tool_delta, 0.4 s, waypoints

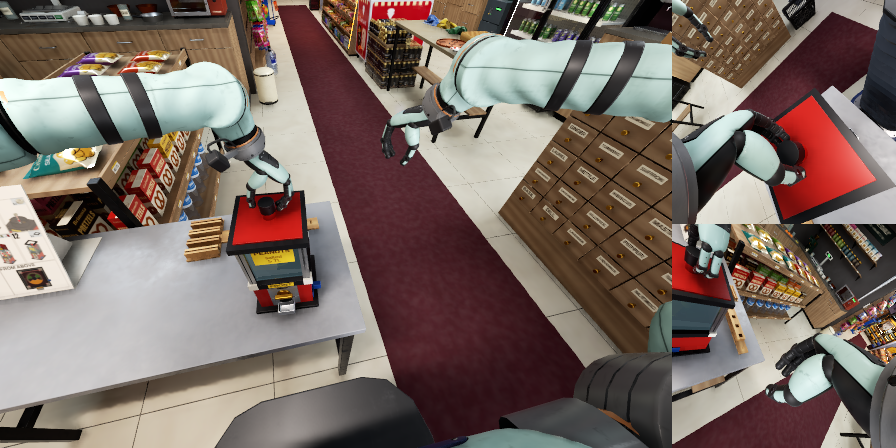R 128 288 436, 0 100 0, -66 0 75, 22, tips 13 22 104, 18 57 105, 4 57 105. L -133 344 351, -34 93 -12, -88 -36 -31, 39, tips 13 -14 105, 17 -65 105, 3 -65 105. Base. Head -12 45. Camera 671, 1 75 66, 100 -1 0

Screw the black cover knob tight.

R500500500500500500501t500500500m500501500 L499501500501537403500t500500500i500500500m500501500 B500500500 E501500
